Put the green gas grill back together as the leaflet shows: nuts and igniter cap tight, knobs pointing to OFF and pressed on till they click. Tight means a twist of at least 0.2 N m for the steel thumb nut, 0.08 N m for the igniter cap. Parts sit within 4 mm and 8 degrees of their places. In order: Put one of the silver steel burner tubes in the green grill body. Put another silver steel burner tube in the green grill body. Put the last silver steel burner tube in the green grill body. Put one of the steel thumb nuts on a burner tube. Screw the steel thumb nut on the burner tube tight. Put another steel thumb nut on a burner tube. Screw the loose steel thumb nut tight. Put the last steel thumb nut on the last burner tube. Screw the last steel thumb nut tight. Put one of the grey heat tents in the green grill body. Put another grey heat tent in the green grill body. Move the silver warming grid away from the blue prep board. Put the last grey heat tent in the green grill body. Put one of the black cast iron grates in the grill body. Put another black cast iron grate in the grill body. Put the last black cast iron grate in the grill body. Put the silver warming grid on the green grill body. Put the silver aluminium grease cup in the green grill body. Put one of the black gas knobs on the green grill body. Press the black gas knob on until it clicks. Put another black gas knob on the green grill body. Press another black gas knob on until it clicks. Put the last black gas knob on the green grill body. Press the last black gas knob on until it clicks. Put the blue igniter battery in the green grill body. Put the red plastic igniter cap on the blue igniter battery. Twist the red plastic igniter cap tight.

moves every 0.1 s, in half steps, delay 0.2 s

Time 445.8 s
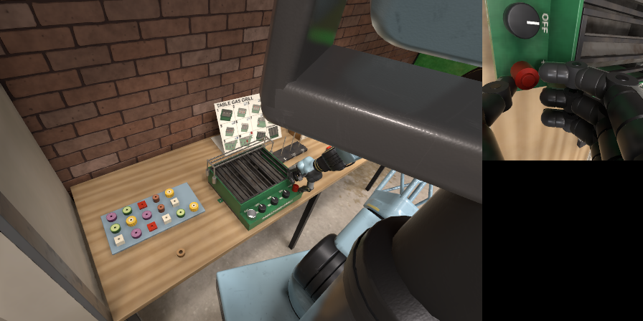C542 R579708456466586539444448565032t500430675i530485654m500485654r470485654e635552374

R537494485t500522499
R547490505t500512499
R538498529t500496500
R526504545t500484500
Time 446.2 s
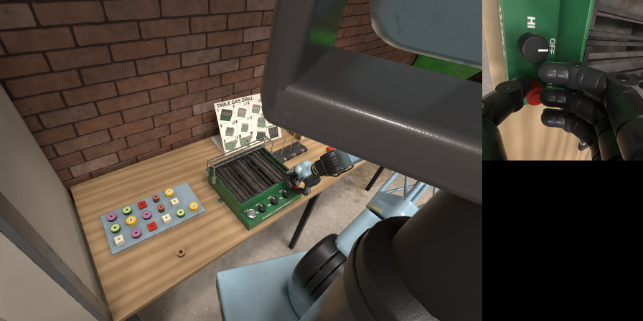C542 R578707449466585540444448564011t500451676i530485654m500485654r470485654e638552370

R499508538t500479499
R475506522t500480498
R470502503t500496500
R474500489t500507501
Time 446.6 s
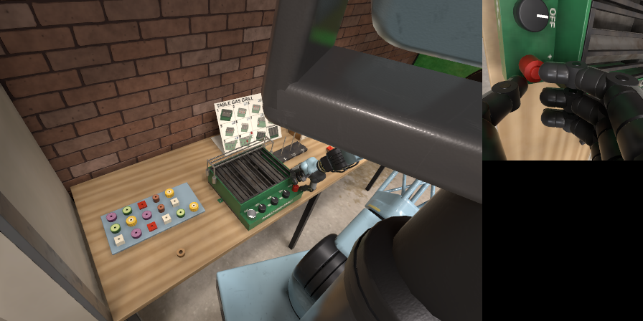C542 R583707456466585539444448564022t500440676i530485654m500485654r470485654e637552372

R480500489t500519502
Rt500522501
R488502501
R486500502t500522500
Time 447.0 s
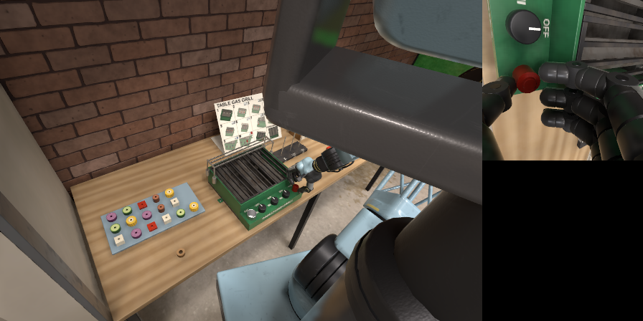C542 R579708455467586539443449565031t500431675i530485654m500485654r470485654e635551374

R482500501t500522500
R469500493t500523500
R459498481t500523499
R476496476t500523499
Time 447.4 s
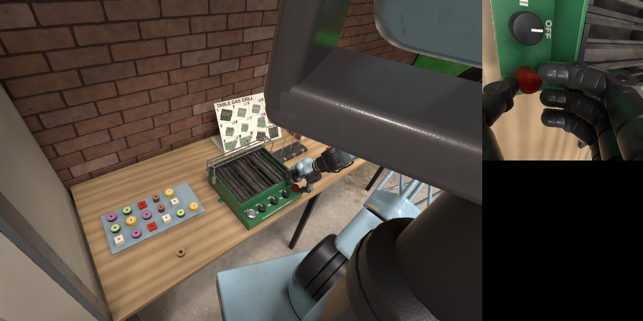C542 R579708455467586539443449565028t500433675i530485654m500485654r470485654e634551374

R506496477t500521499
R514498483t500512501
Rt500498503
R502500499t500489502
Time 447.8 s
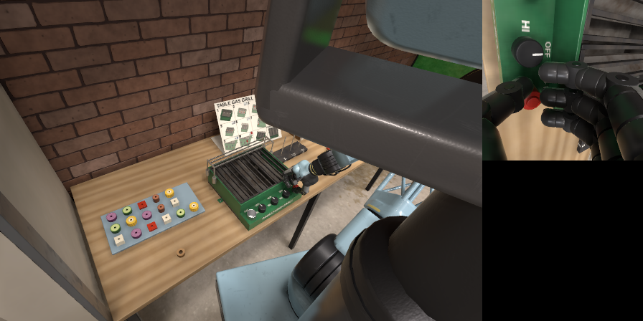C542 R575708450466586539444448565009t500453674i530485654m500485654r470485654e637552371

Rt500481500
R500500500t500488500
Rt500493499
Rt500499500
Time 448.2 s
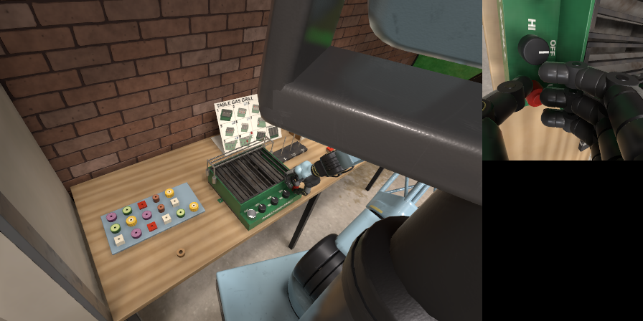C542 R576707449466585540444448564015t500447677i530485654m500485654r470485654e639552370

hold
hold
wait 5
R521494506
R540490515
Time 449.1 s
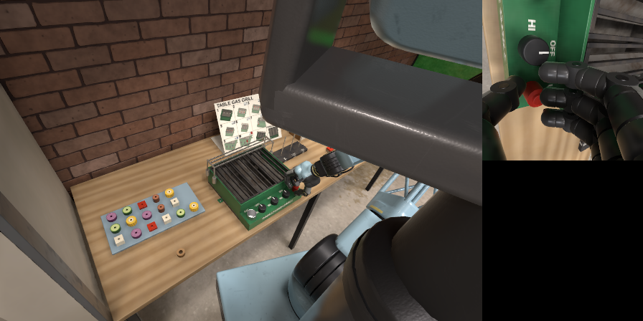C542 R576708449466585540444448564021t500441676i530485654m500485654r470485654e639552370

R541496527
R528506540
R500508535
R477506519
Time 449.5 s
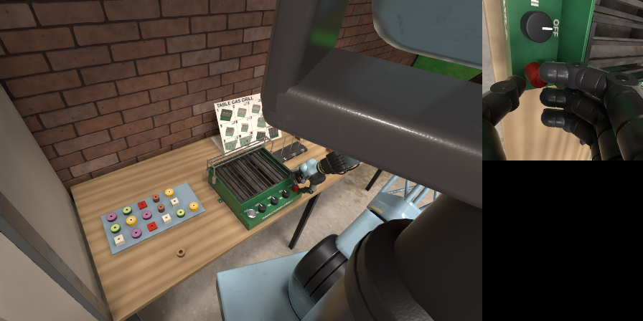C542 R583707453466585540444448564021t500441676i530485654m500485654r470485654e638551369

R467500501
R466500491t500504500
R472504489t500510500
R479504498t500518500
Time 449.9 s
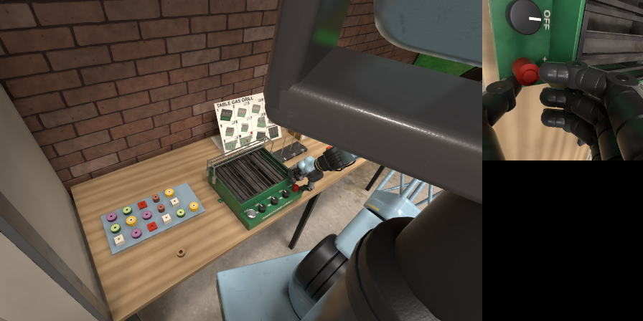C542 R581707456467586539443449564027t500435675i530485654m500485654r470485654e635551373

Rt500522500
Rt500522500
R484502503t500523499
R471502492
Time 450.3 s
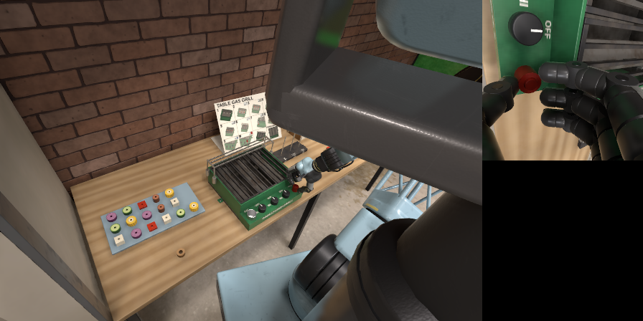C542 R579707455468586538443450565028t500434675i530485654m500485654r470485654e633550374

R459500483
R473498479
R501498477
R514498483t500511499
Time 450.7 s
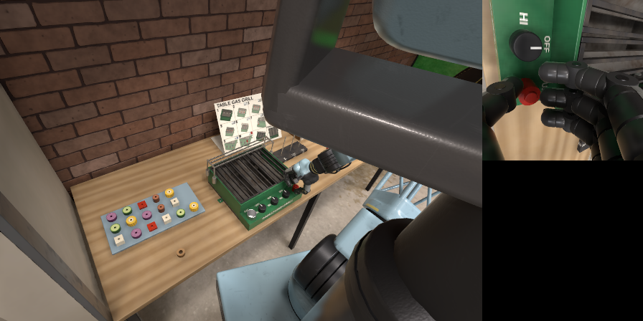C542 R575708451467586538443449565020t500442674i530485654m500485654r470485654e634551374

R508498491
Rt500503500
hold
R500500500
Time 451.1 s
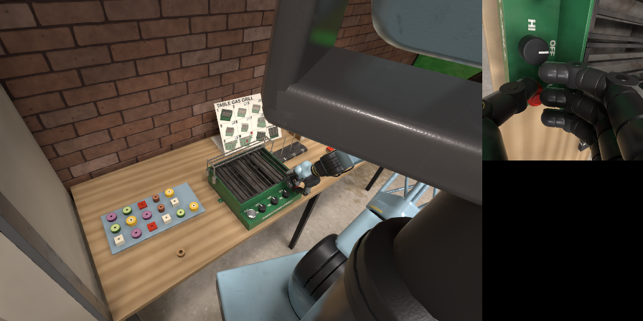C542 R576707449466585539444448564005t500457674i530485654m500485654r470485654e638552370

hold
R498500501t500491502
Rt500486502
Rt500486502
Rt500490501
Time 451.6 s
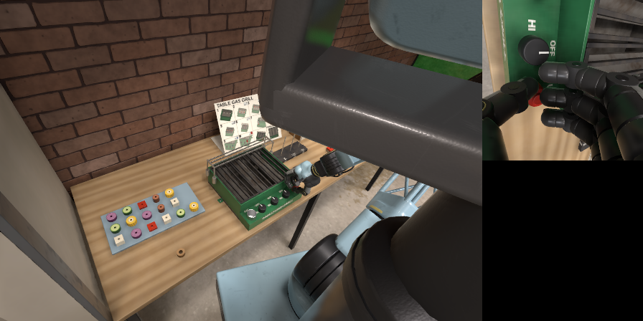C542 R576707449466585540444448564005t500456674i530485654m500485654r470485654e638552370

hold
hold
hold
hold
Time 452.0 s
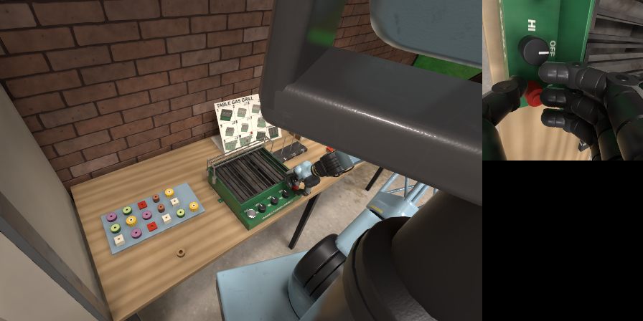C542 R576707449466585540444448564020t500442676i530485654m500485654r470485654e638552370

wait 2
R521496506
R540492515
R542498529
R528506540
R500508535
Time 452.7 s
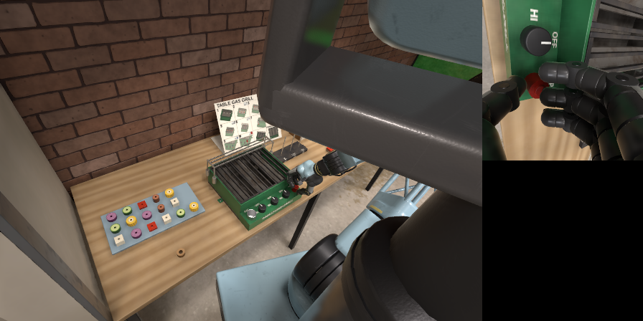C542 R580707450466585540444448564020t500442676i530485654m500485654r470485654e639551369

R477504519
R469500501
R466500491t500504500
R472502489t500509500
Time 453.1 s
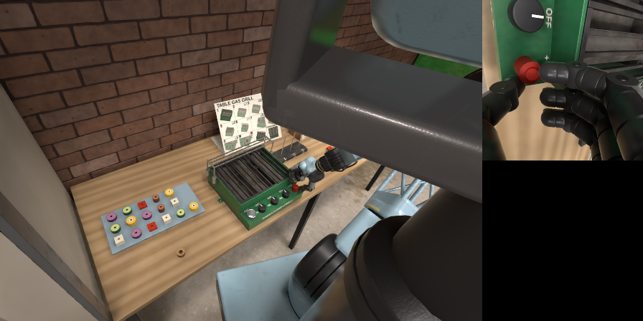C542 R582708457466585539444448564023t500439676i530485654m500485654r470485654e636552373

R474502491t500515500
Rt500522500
Rt500522499
R473502493
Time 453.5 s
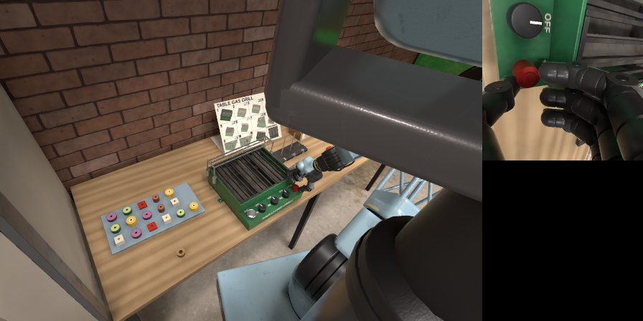C542 R581707456468586540442449563027t500435675i530485654m500485654r470485654e634551374

R459502483
R446500472t500516500
R459498466
R490498474
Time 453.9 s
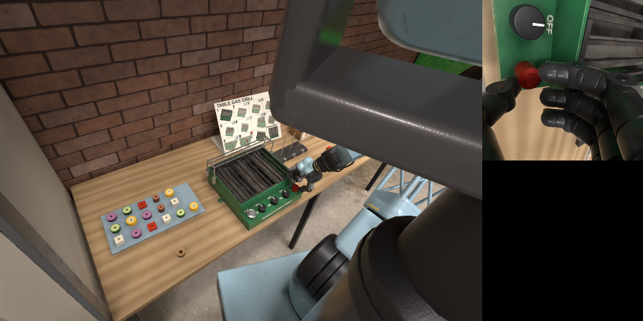C542 R580708455468586539441449563026t500436675i530485654m500485654r470485654e634551374

R516500483
R512500492
hold
hold
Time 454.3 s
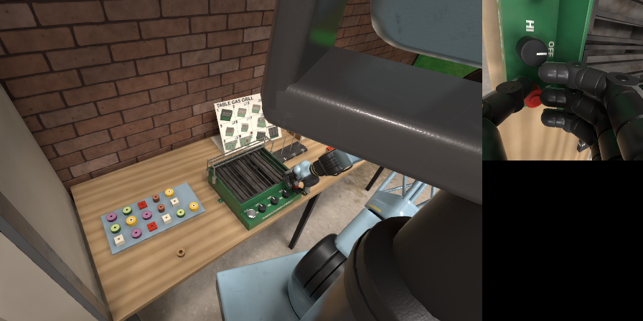C542 R576707449466586539443448564011t500451675i530485654m500485654r470485654e637551371

R502476499
R499450498
R496428499
R496418501
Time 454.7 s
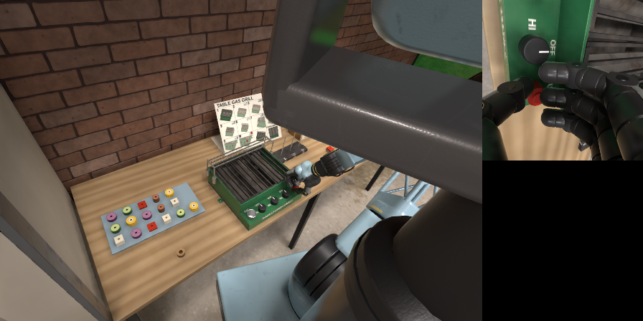C542 R577706449466585540444448564010t500452675i530485654m500485654r470485654e638550369

R498418501
R500426500e449438461
R500442500e457452469
R500460500e470468477
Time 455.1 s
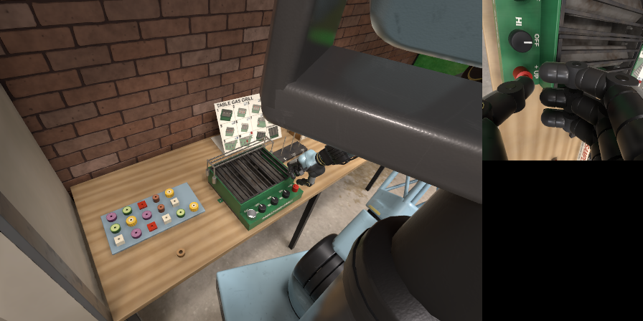C542 R576689449466585540444448564010t500452675i530485654m500485654r470485654e627535361

R500480500e486486489
Re497496497
hold
hold
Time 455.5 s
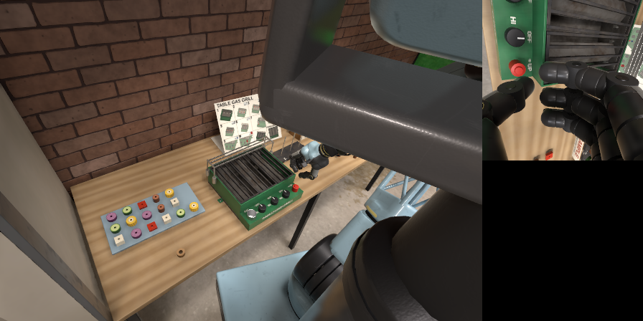C542 R576680449466585540444448564010t500452675i530485654m500485654r470485654e620527356

R500486500t500512501i500528518m500528518r500527518
R500472500t500508501i500548524m500548523r500548524
R500464500t500502501i500546519m500547519r500545519
R500466500t500494500i500536508r500535508
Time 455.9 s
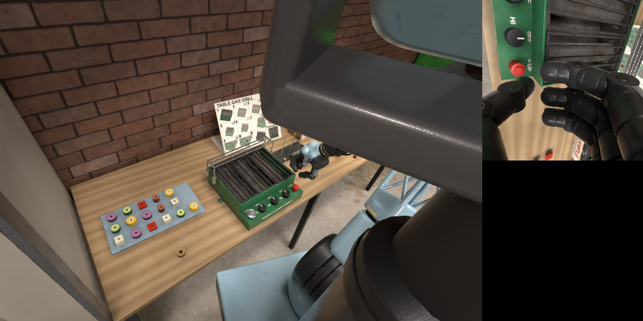C542 R576679449466585539444448564013t500454675i530491659m500491659r470491659e619527355

R500480500t500493500i500520502m500520502r500520502
R500494500
hold
hold
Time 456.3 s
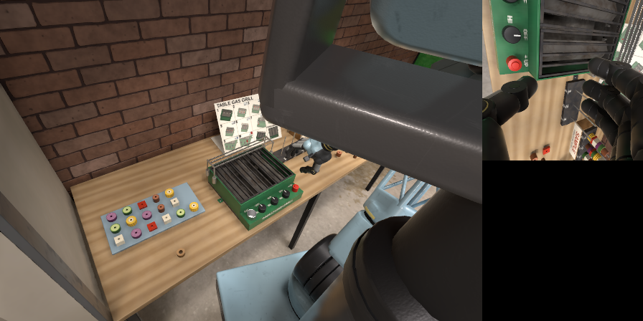C542 R576672449466585540444448564060t500455676i530541678m500538678r470541678e615522351

Rr500501500
hold
hold
hold
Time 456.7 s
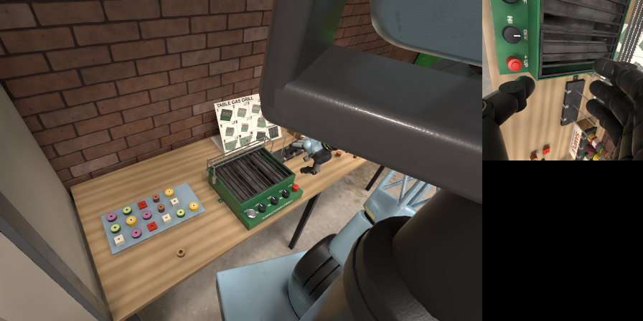C542 R576672449466585539444448564069t500453676i530545678m500545678r470545678e615522351

hold
hold
hold
hold
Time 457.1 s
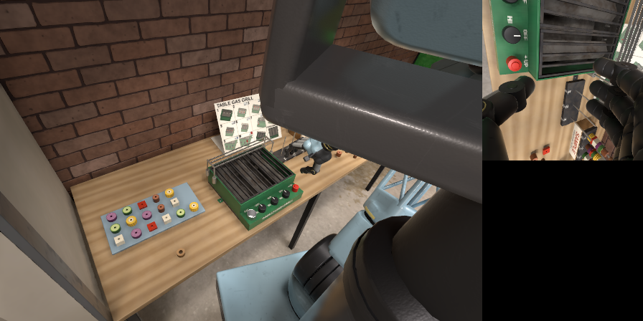C542 R576673449466585539444448564069t500453676i530545678m500545678r470545678e615522351

hold
hold
hold
hold
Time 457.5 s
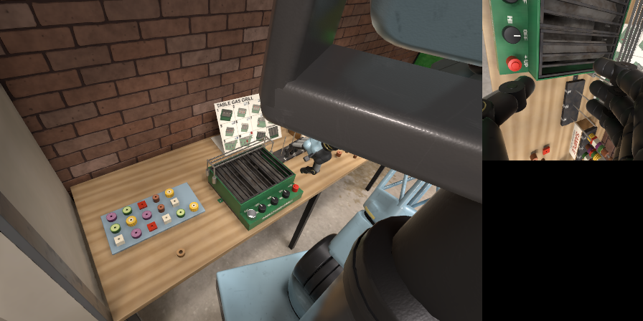C542 R576673449466585539444448564069t500453676i530545678m500545678r470545678e615522351

done
